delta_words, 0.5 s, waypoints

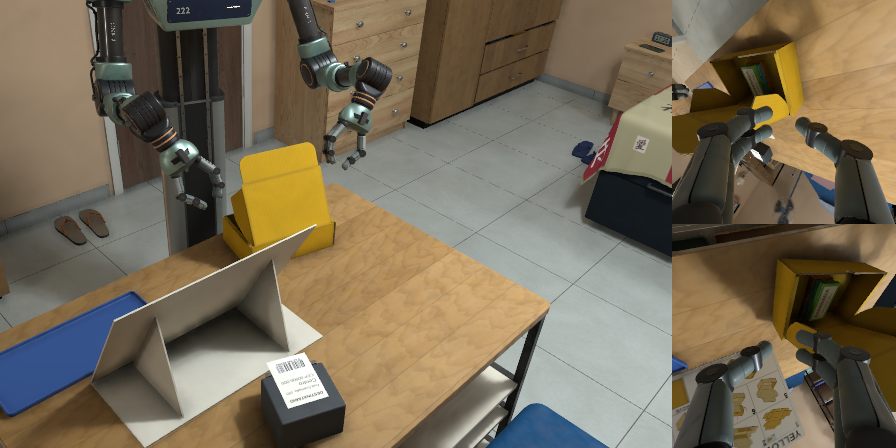R -237 792 1264, 57 81 -11, 66 -38 65, 25, tips 0 -22 145, 12 21 147, -12 21 147. L 62 775 1447, -32 80 -51, 85 48 22, 25, tips 0 21 145, 12 -20 146, -12 -20 146. Base. Camera 955, 4 56 83, 100 -7 0

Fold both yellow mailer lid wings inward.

R right 27 down 16 away 48 tipnear 5 ccw 4 tipleft 2 open 1t500500500i500500500m500500500 L left 61 down 34 near 4 tipnear 4 ccw 4 tipright 9 open 1t500501501i500499501m500500501 B500500500
